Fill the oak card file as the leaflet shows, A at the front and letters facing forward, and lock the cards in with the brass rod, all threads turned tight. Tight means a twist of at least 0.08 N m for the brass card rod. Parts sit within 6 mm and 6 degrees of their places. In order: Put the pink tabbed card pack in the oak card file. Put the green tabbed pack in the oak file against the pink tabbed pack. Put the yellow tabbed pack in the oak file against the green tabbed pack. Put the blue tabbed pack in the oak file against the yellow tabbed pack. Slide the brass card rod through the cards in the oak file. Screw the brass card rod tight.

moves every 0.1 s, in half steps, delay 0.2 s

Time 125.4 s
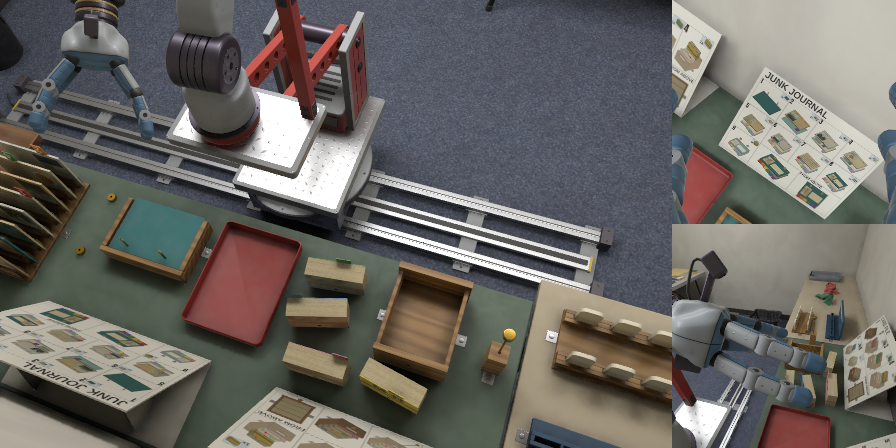C562 R394666380495542409409461487126t518426647i518574647m482574647r482426647e424643528

hold
B500502504
B500508515
B500516531
B500524546
B501531558
B502536568
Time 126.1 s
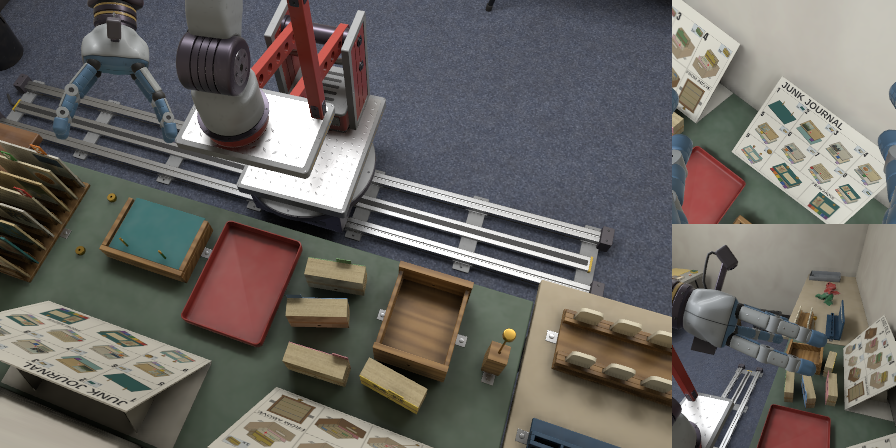C562 R411666375502542409410461480126t518426647i518574647m482574647r482426647e430643525

B504539574
B507540576
B509538575
B509535570
B510530561
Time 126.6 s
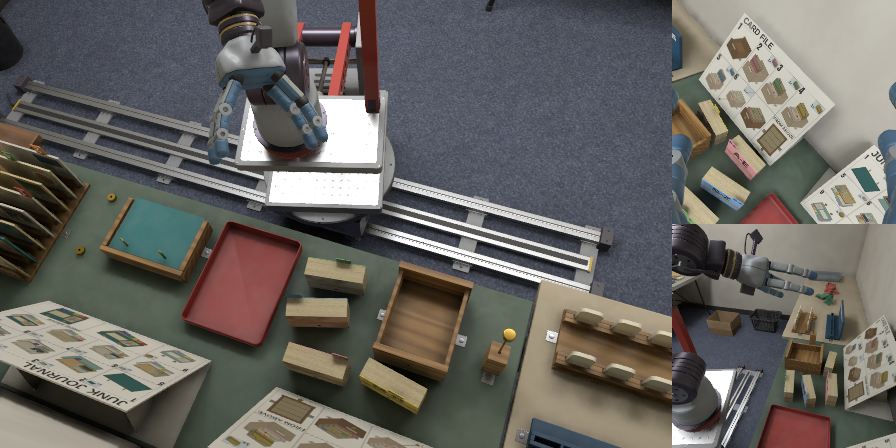C562 R473666367525542413418461458126t518426647i518574647m482574647r482426647e452643516

B510524550
B508517536
B504510521
hold
hold
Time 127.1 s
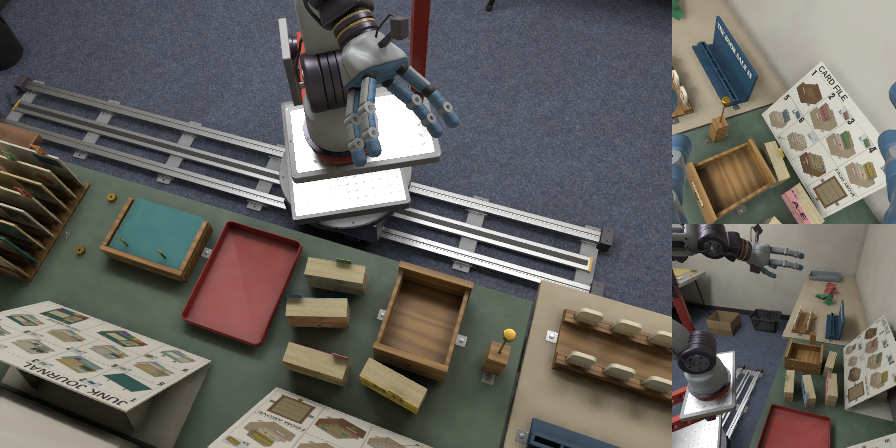C562 R510666367539542418426461445126t518426647i518574647m482574647r482426647e466643512

hold
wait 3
Rt500499499i500502499m500502499r500498499
Rt500492496i500508496m500508496r500492496
Rt500482489i500518490m500518490r500482490
Rt500476483i500524485m500524485r500476485
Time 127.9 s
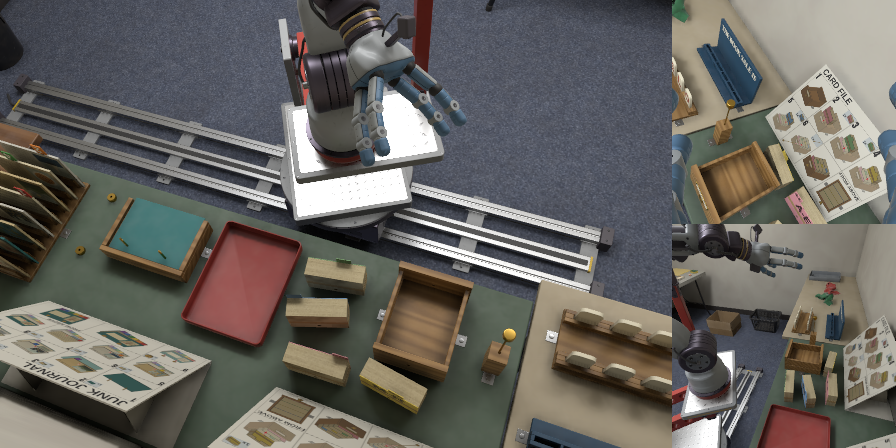C562 R510666368539542418426461445126t518425646i518575646m482575646r482425646e466643512

Rt500481485i500521486m500521486r500479486
hold
hold
hold
hold
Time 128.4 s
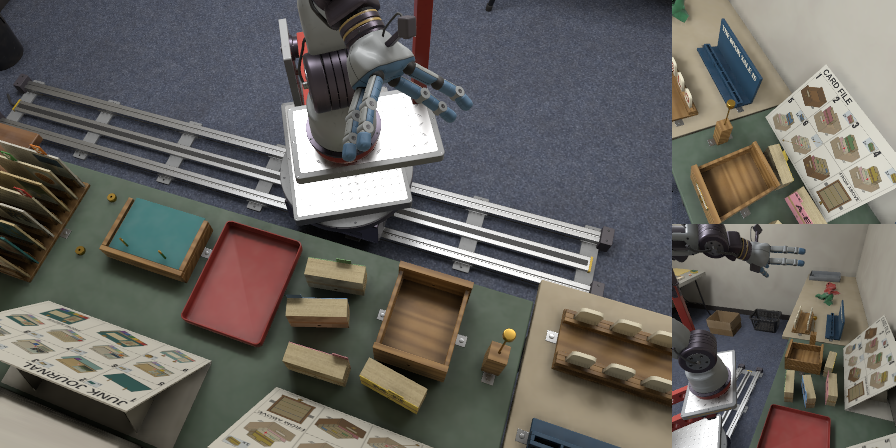C562 R510666368539542418426461445126t518399628i518602630m482602630r482398630e466643512

R495508487505504498500t500504503i500497502m500497502r500503502
R489516469513510495500t500507505i500492504m500492504r500508504
R480530450523518492500t500510508i500489506m500489506r500511506
R472538438528524490500t500510508i500490506m500490506r500510506
R464546430531528489500t500511509i500490507m500490507r500510507
R459548428531532489500t500511507i500494504m500494504r500506504
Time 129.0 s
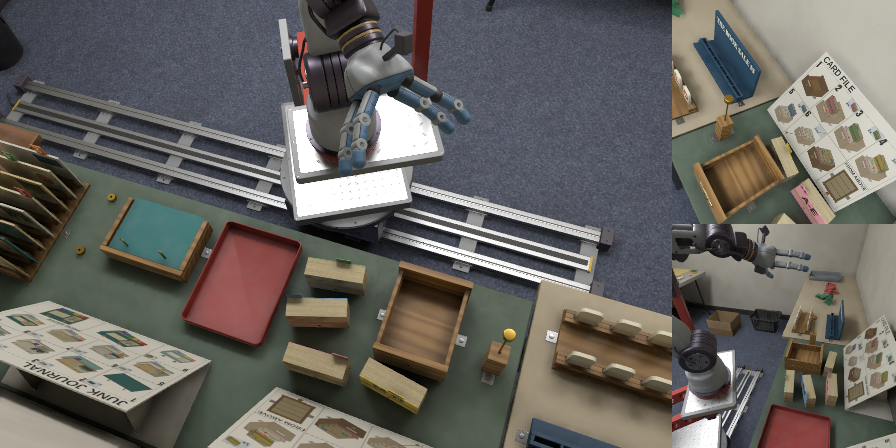C562 R507670361534549420420470448126t518407634i518593635m482593635r482407635e470637502

R454552428530534491500t500504503i500494504m500494504r500506504
R449556431530536491500t500503502i500494504m500494504r500506504
R446558433528536490500t500502501
R443560434527538492500t500505502i500491504m500491504r500509504
R439562439525540493500t500499500i500499501m500499501r500501501
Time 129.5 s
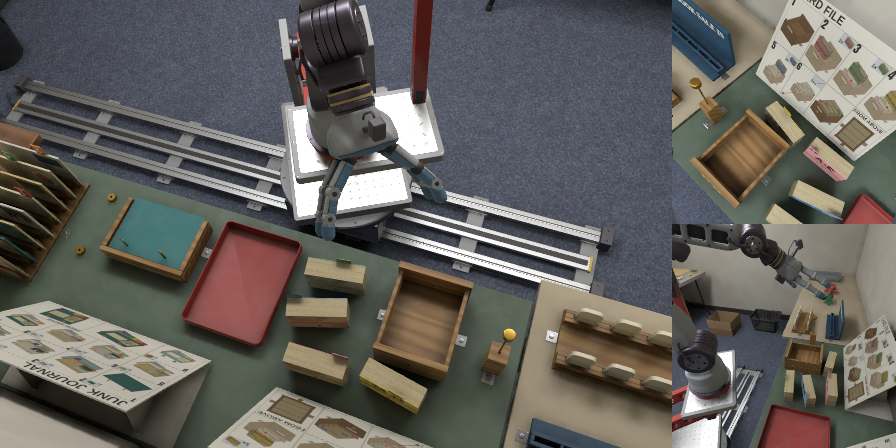C562 R495684343517568429406491468126t518418642i518583642m482583642r482417642e477628479

R436566442524540495500t500499500i500496502m500496502r500504502
R430566444522542494500t500507503i500487505m500487505r500513505
R430568446521542496500t500501500i500502499m500502499r500498499
R429566452519542497500
R433564458516540498500
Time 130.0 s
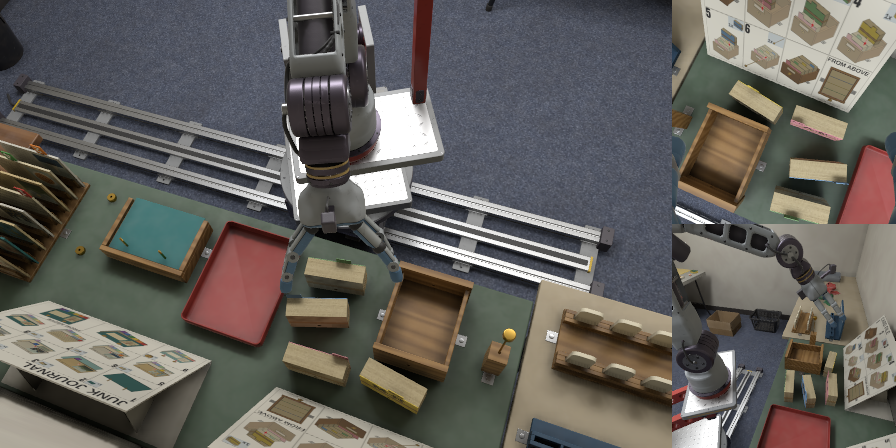C562 R478701328499582442400501502126t518423644i518572647m482572647r482428647e479625453

R444552468512532498500
R457538478508522501500
R476520490504512502500
R493508497
R500500500500502500500
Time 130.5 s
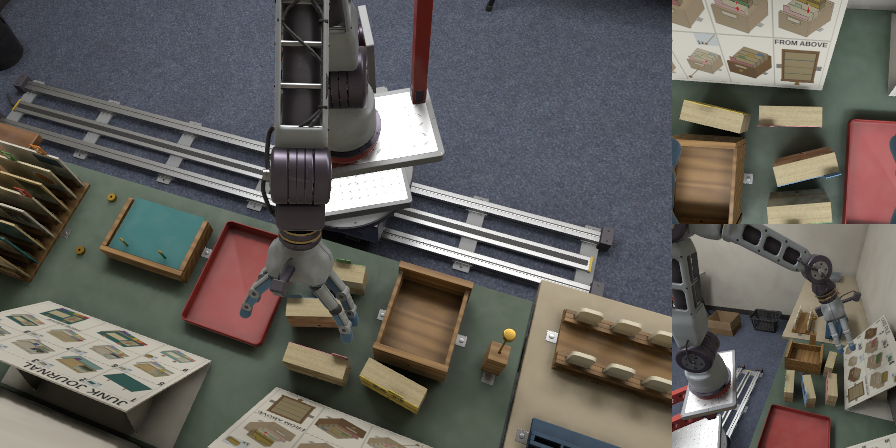C562 R463715320486588454405500530126t518420643i518581643m482581643r482419643e478626437

hold
hold
hold
R502504501
R501514498e500514500
R501526498e501528498
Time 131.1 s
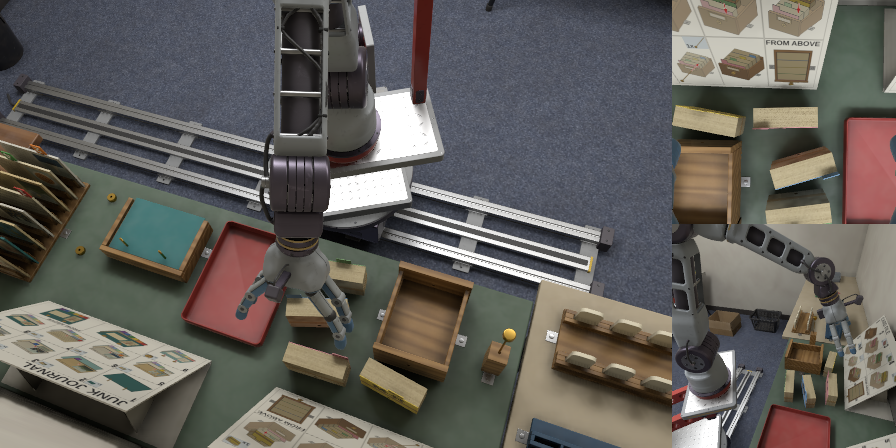C562 R463715320485588455405500531126t518420643i518581643m482581643r482419643e478626436

R501538498e503538499
R500542500e503540499
R500554500e502542496
R500552500e502542496
R500546500e501542498
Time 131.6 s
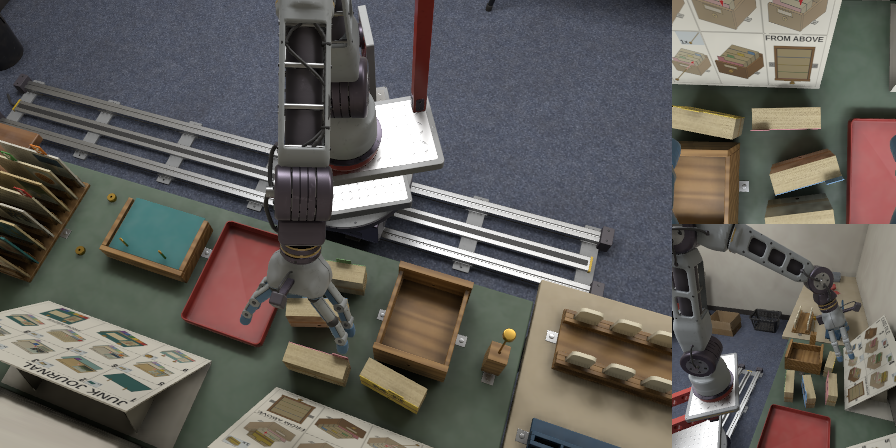C562 R463724319485588455405500531126t518420643i518581643m482581643r482419643e478635436

R500542500e502542501
R499544502e502542501
R499544502e500542500
R500542500e500542500
R500542500e500542500
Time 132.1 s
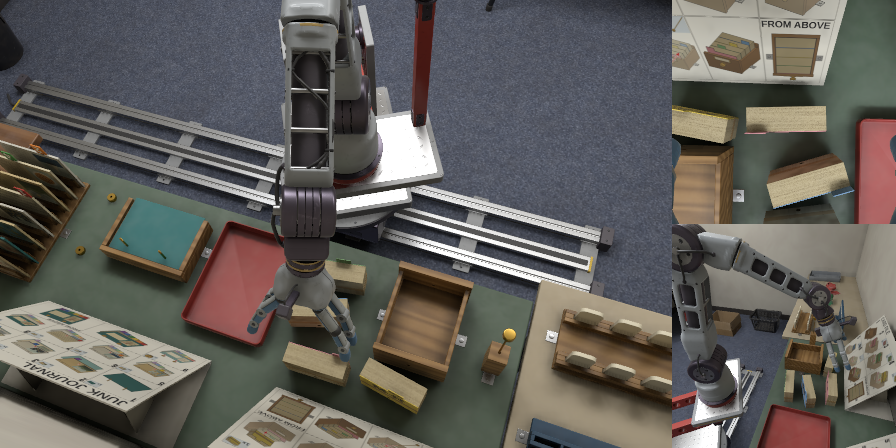C562 R463736320485588455405500531126t518420643i518581643m482581643r482419643e479646435

R500542500e500542500
R499542502e500542500
R499540502e500542500
R499542502e500542500
R500544500e500542500
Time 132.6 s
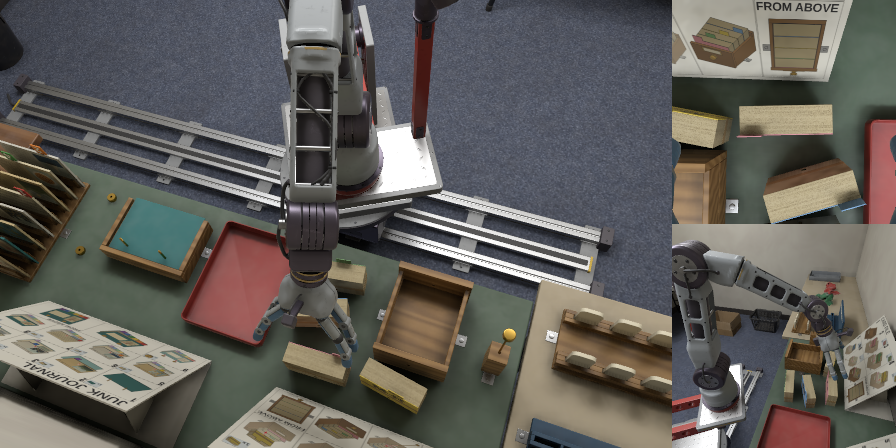C562 R463747320485588455405500531126t518420643i518581643m482581643r482419643e479657436

R500544500e500544500
R500544500e500544500
R499542502e499544502
R499544502e500544500
R500542500e499544502
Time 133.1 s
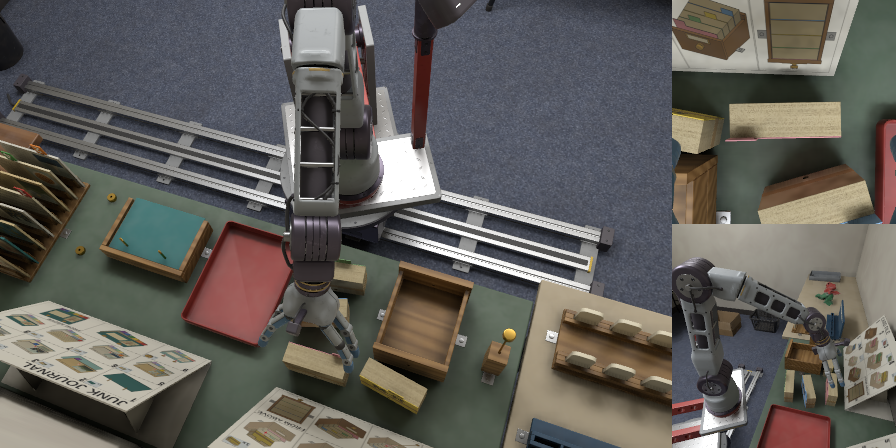C562 R463759320485588455405500531126t518420643i518581643m482581643r482419643e479668436

R500540500e499544502
R500534500e500544504
R500526500e500538504
R501514498e499522502
hold
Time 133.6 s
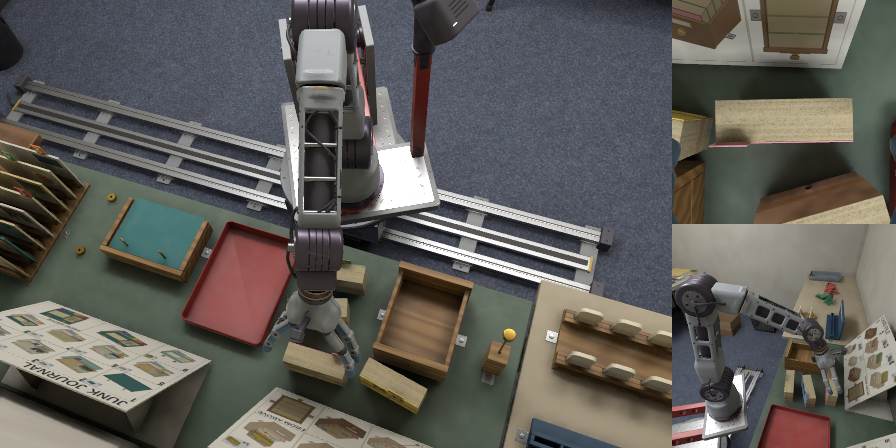C562 R463769320485588455405500531126t518420643i518581643m482581643r482419643e479679436

hold
hold
hold
hold
R501522503
R501542503
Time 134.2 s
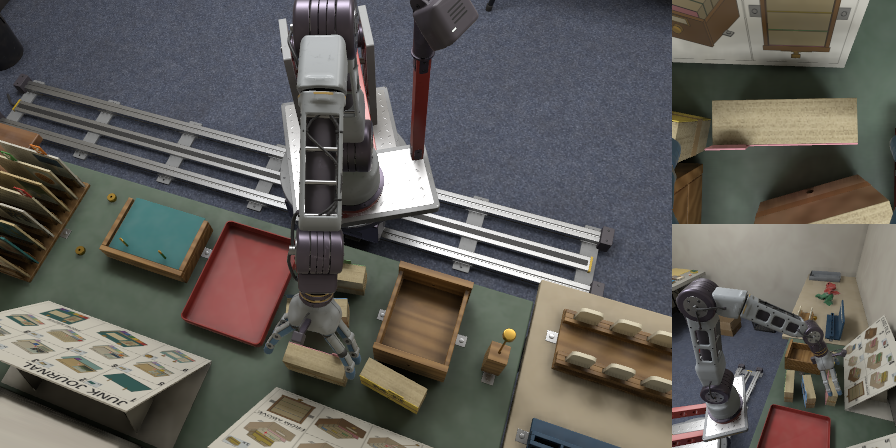C562 R463770320485588455405500531126t518420643i518581643m482581643r482419643e479680436

R501550503
R499544502t500502501i500498501m500498501r500502501
R500540500t500505503i500494503m500494503r500506503
R500536500
R500522500t500503502i500495503m500495503r500505503
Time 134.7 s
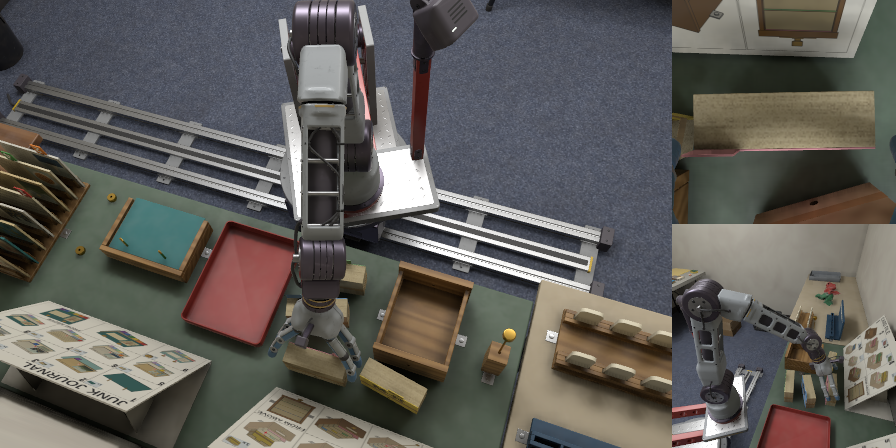C562 R463780320485588455405500531126t518422644i518579644m482579644r482421644e478681432

hold
Rt500502501i500498501m500498501r500502501
Rt500504501i500497500m500497500r500503500
Rt500507501i500495500m500495500r500505500
Rt500508500i500495500m500495500r500505500
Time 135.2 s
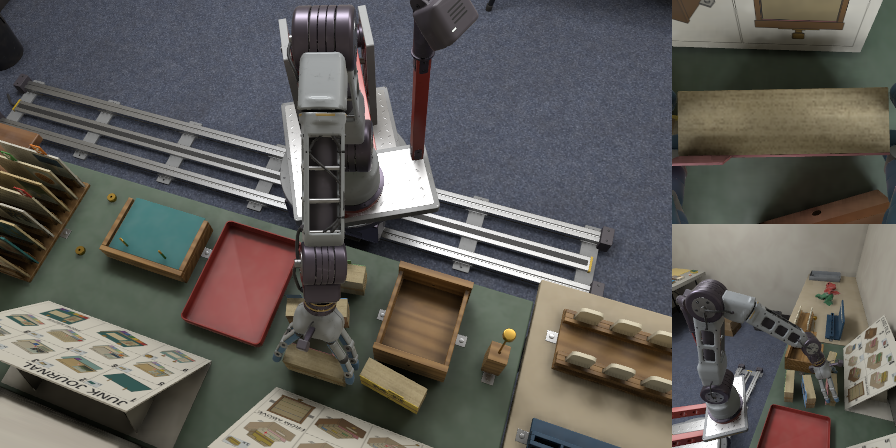C562 R463783320485588455405500531126t518427646i518573647m482573647r482427647e478681431

Rt500504500i500496500m500496500r500505500
Rt500501501i500495502m500495502r500504502
Rt500506503i500486504m500486504r500512504
Rt500513504i500477505m500478505r500521505
Rt500515503i500477504m500477504r500524504
hold
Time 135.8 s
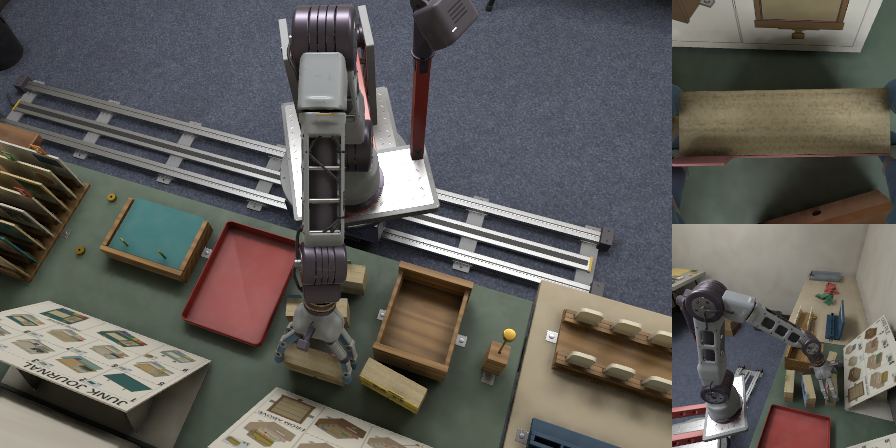C562 R463783320485588455405500531120t518431647i518568647m482568647r482431647e478681431

Rt500514503
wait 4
R498502499
hold
hold
hold
R500472500
R500436500
R504402502
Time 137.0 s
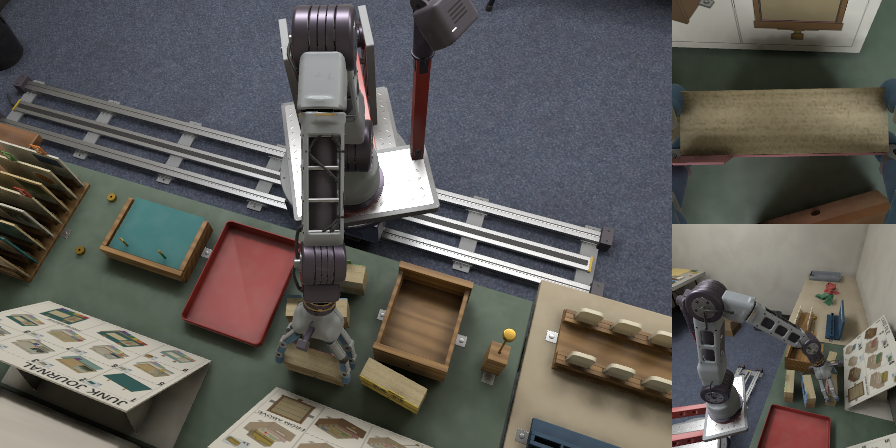C562 R463782320485588455405500531118t518432648i518567648m482567648r482433648e478681432

R513392505
R541404522
R570430539
R591462552500502500500
R600486556
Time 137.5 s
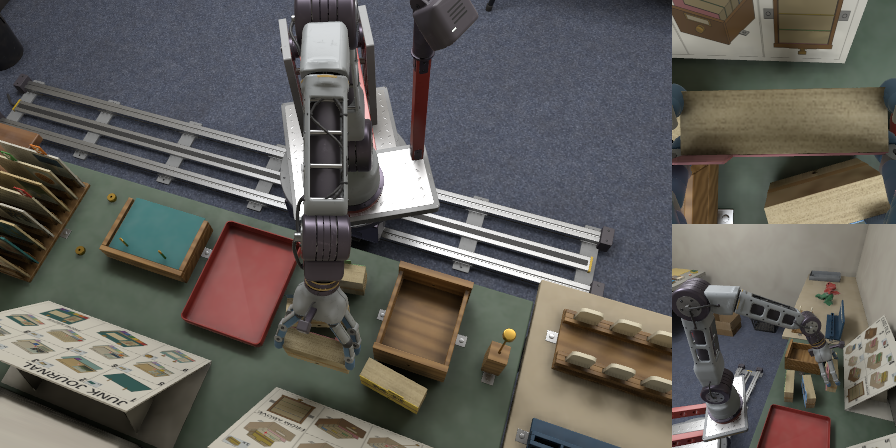C562 R471759324485588455405500531118t518432648i518567648m482567648r482433648e479679445

R604498557
R604498557501502498500
R604498557
R604498557503502499500
R604498557
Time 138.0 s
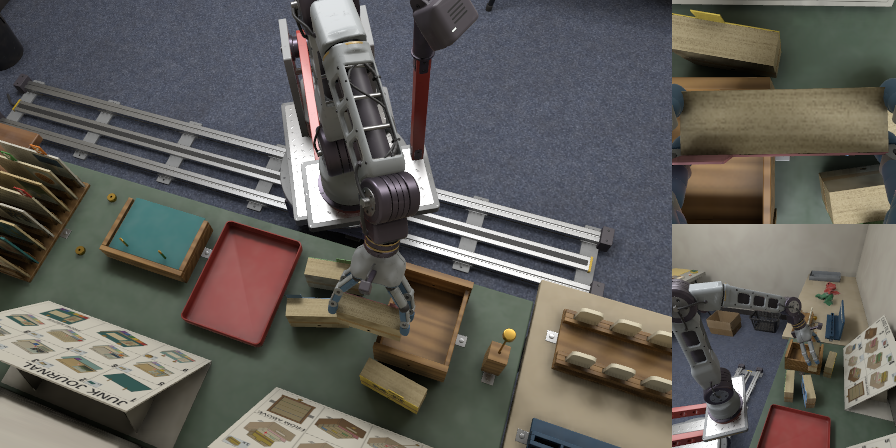C562 R497757339484588455406500533118t518432648i518567648m482567648r482433648e477679454

R600498556500502500500
R584498547
R564498534
R534498517
R512500507
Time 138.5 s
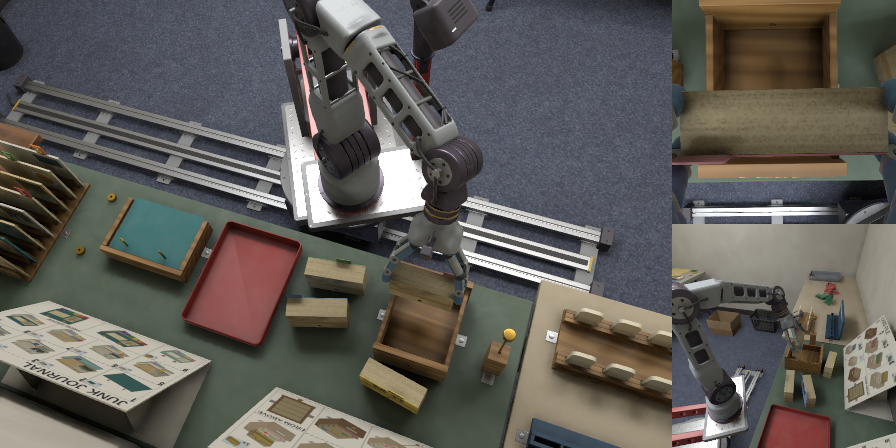C562 R520756351483587455406499534118t518432648i518567648m482567648r482433648e475679453

hold
R500500500501500498500
hold
hold
R500520500
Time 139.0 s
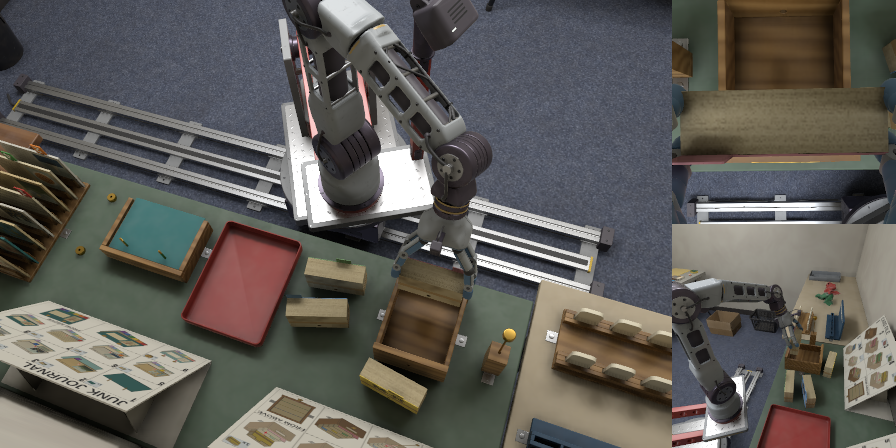C562 R521756352484588455406500535118t518432648i518567648m482567648r482433648e476679453

R500544500
R498562499
R500564500
R500558500
R500546500t500510502i500484503m500484503r500516503
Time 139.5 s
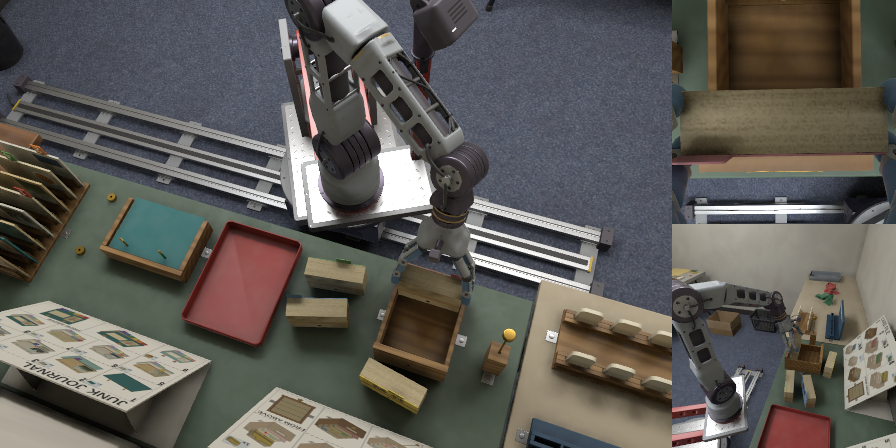C562 R521768352484588455406500535118t518432648i518567648m482567648r482433648e478679450

R500526500t500503501i500495502m500495502r500505502
Rt500499500i500501500m500501500r500499500
R499500502
hold
Rt500500501i500500501m500500501r500500501
Rt500498501i500502501m500502501r500498501
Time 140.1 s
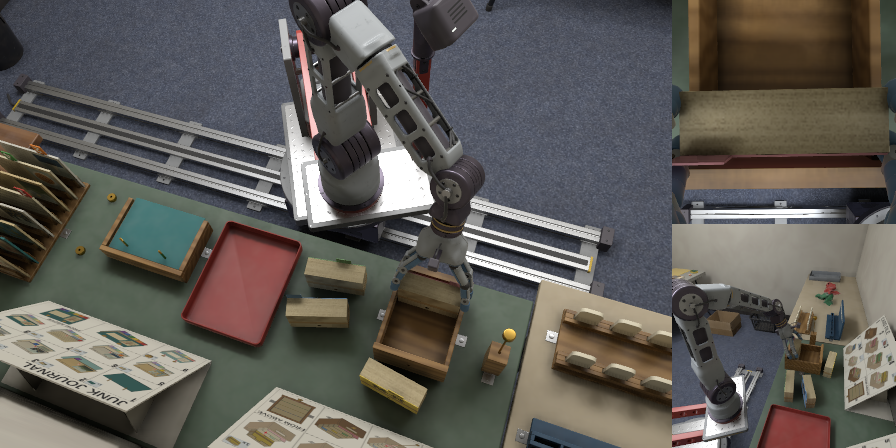C562 R521774352484588455406500534123t518430647i518569647m482569647r482430647e479679449

Rt500493498i500507498m500507498r500494498
Rt500490495i500510496m500511495r500489495
Ri500508495m500509495r500492495
Rt500497497i500504497m500504497r500496497
Rr500499499
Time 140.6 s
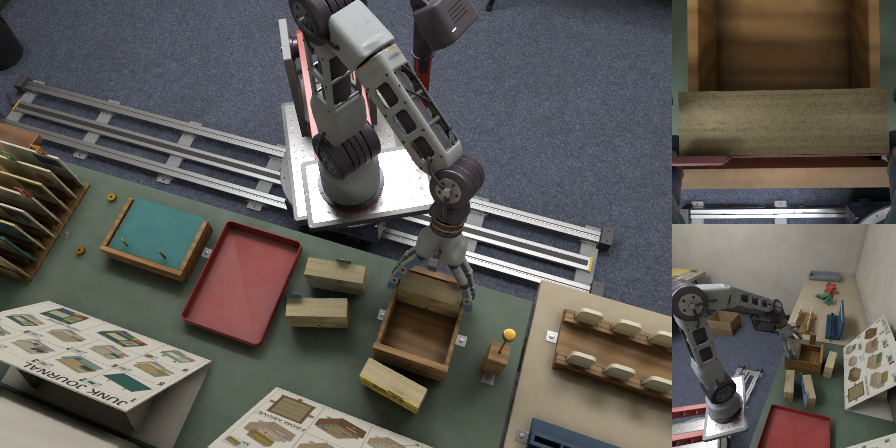C562 R521774352484588455406500534126t518420644i518579644m482580644r482420644e479679449

Ri500501499
Ri500501500
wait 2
R500472500
R497442501
R485418504500498500500
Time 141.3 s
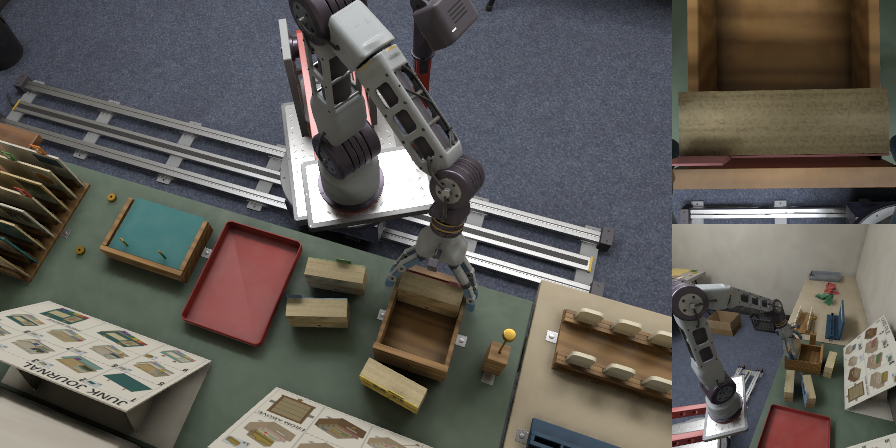C562 R521774352484588455406500534126t518420642i518581643m482580643r482419643e479679449

R466420509502496501500
R433444519504494500500
R406478527505492498500
R393496533505490498500
R391500532506488501500
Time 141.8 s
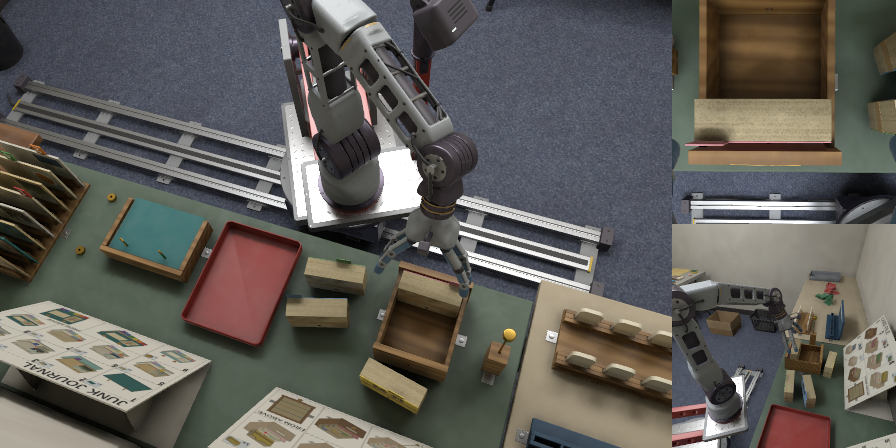C562 R511757355485589457405500531126t518420642i518581643m482580643r482419643e471681463

R393502533506488501500
R395508531504490500500
R406530527504494500500
R419552522504496502500
R440558518
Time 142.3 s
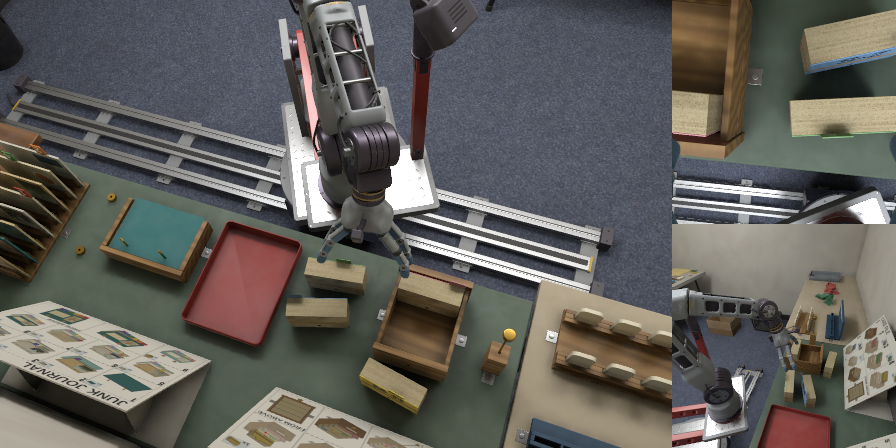C562 R484758364491591459402501522126t518420642i518581643m482580643r482419643e475685481

R460550513
R480530507
hold
hold
hold
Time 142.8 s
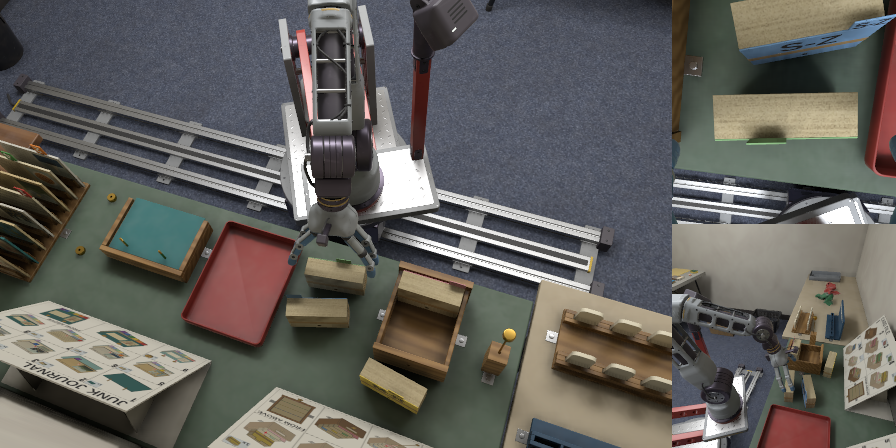C562 R473769367491592461402500521126t518420642i518581643m482580643r482419643e480685483

hold
R500520500
R500540500498500499500
R500548500
R500542500t500501501i500497501r500501501
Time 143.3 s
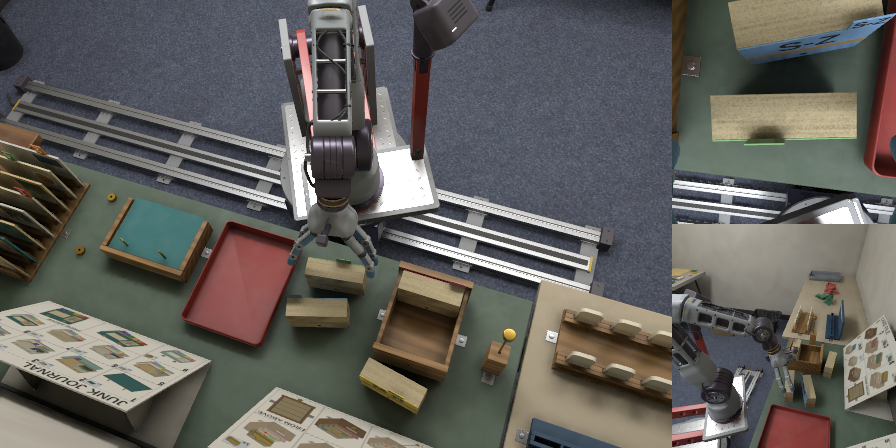C562 R473772367491591461402500521126t518420642i518581643m482580643r482419643e480685481

R501540498t500504503i500494503m500497502r500504503
R502536501r500505503
R502522501t500504502m500497502r500506503
Rt500503502i500497502m500496503r500505502
Ri500498501m500496502
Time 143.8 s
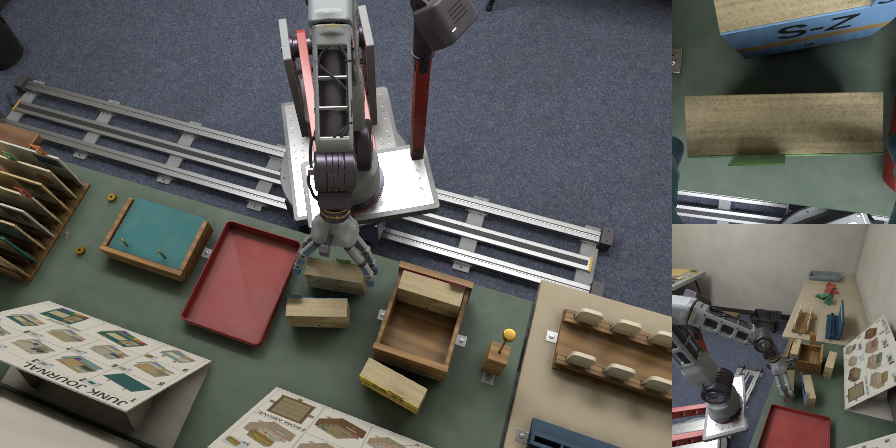C562 R473782367491591460402500521126t518423645i518576646m482578644r482423645e480683477

Rt500503501i500497501m500495502r500503501
Rt500506500i500495500m500494501r500505500
Rt500507500m500495500r500505500
Rt500504500i500496500m500498500r500504500
Rt500500501i500497501m500497501r500503501
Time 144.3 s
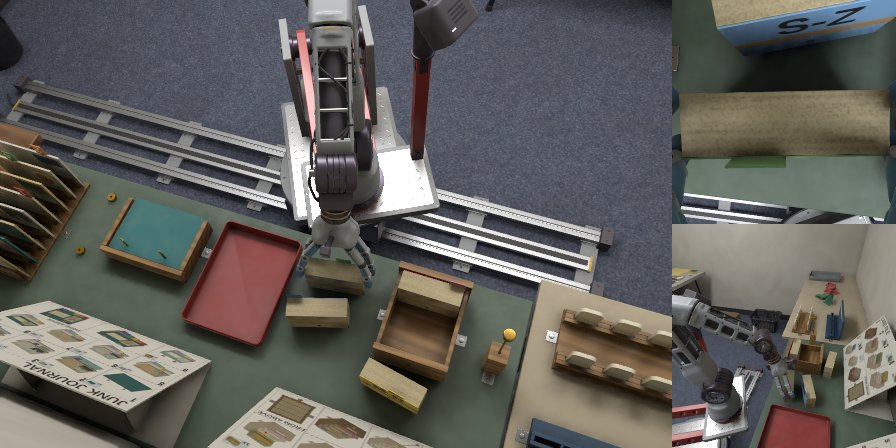C562 R473783367492591460402500521124t518430647i518570647m482571647r482430647e480683477

Rt500506503i500488504m500488504r500512504
Rt500513504i500479505m500479505r500520505
Rt500515503i500476504m500477504r500524504
Ri500477504m500478504
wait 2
R500470500
R501436498
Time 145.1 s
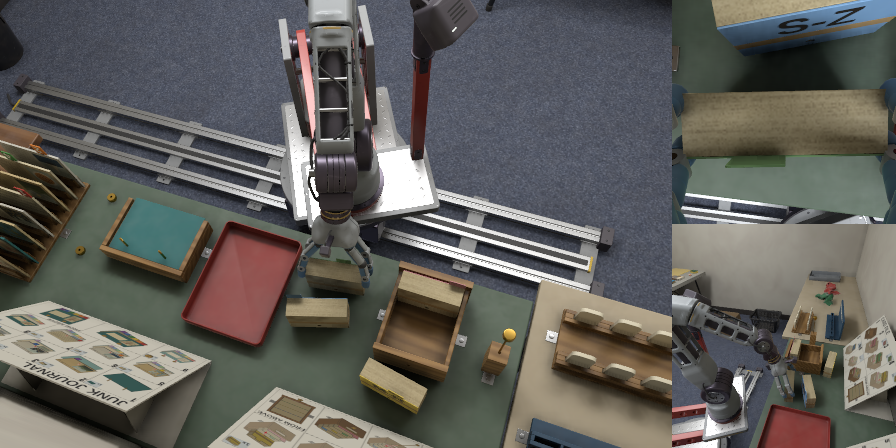C562 R473783367492591460402500521118t518433648i518567648m482568648r482433648e480683477

R503404497
R511392494
R531392483500502500500
R555410469500506500500
R578442455500508500500
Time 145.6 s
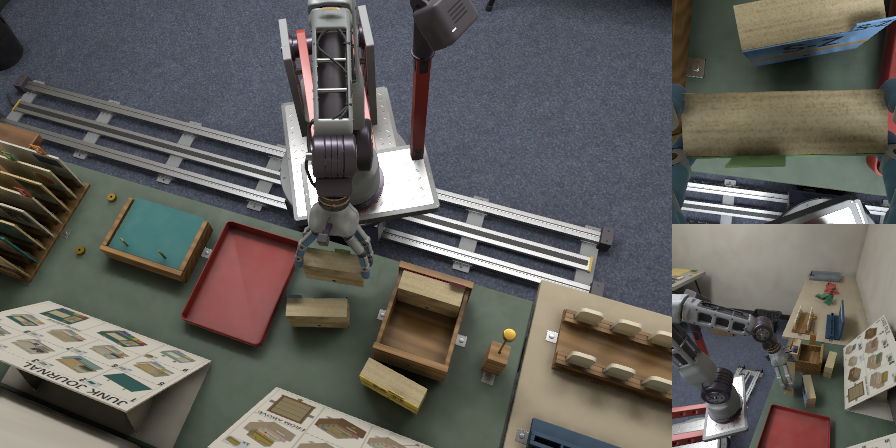C562 R474763366491591460402500521118t518433648i518567648m482568648r482433648e478685484

R594470447500508500500
R603488442501508498500
R603494442501510498500
R600498443500510500500
R597498446500508500500
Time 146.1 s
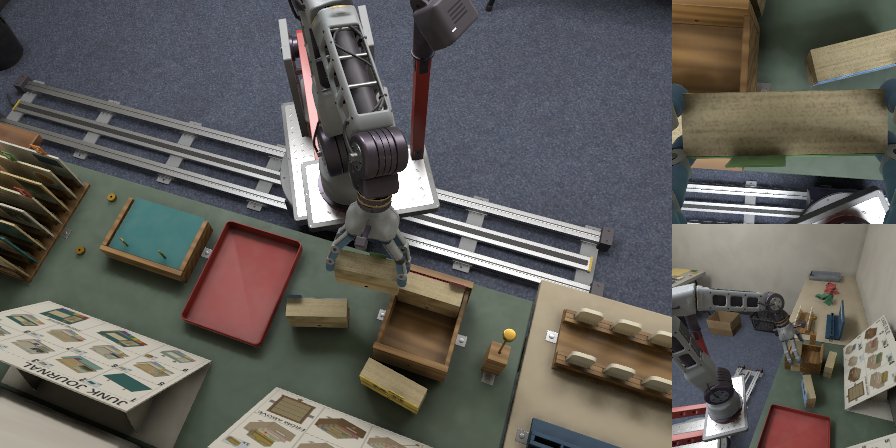C562 R496752353488591461404500528118t518433648i518567648m482568648r482433648e473681464

R582498455499506497500
R561498465499506497500
R532498481
hold
R500498500
